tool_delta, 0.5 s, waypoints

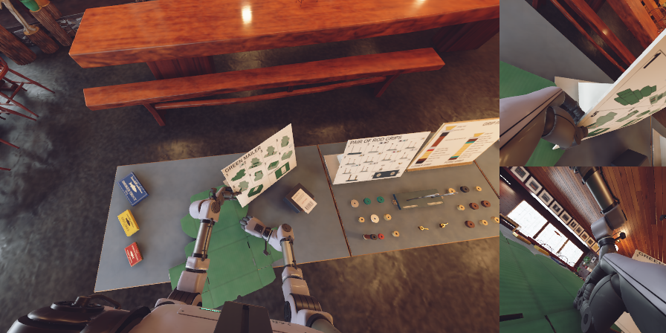R -48 933 40, -64 70 31, -63 -71 31, 0, tips 21 42 81, 19 32 117, 5 43 74, -11 40 66, -27 38 59. L -52 838 189, 94 33 11, 32 -70 -64, 0, tips 13 -47 122, 21 -58 124, 5 -62 125, -12 -63 121, -30 -58 109. Base. Head 8 68. Camera 1765, 0 93 37, 100 0 0

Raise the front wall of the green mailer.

R499503499500500500500t501502499i501510506m500500501r500500500l500500500 L500500499499500500500t509468479i499517493m500511495r500504499l500500500 B500500500 E499500
